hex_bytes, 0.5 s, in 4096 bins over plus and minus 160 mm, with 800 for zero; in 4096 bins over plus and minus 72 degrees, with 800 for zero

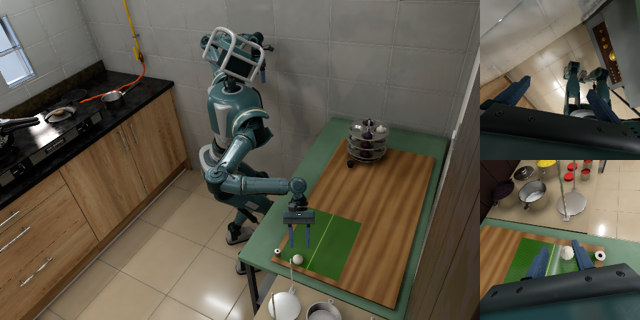R 86 1048 827, -8 71 -70, -99 0 11, 45. L 4 877 1861, 0 100 0, 28 0 -96, 110. Base. Camera 1143, -7 61 79, 99 12 0

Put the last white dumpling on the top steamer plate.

7E68658A67CB804834965800800800800800800000800800800
